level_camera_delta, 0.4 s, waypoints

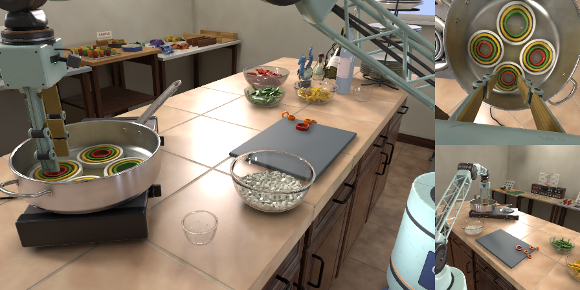R -358 344 675, 0 100 0, 9 0 -100, 62. Base. Camera 493, 0 43 90, 100 0 0

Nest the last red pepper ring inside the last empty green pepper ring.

R559435542500500500500 B500500500
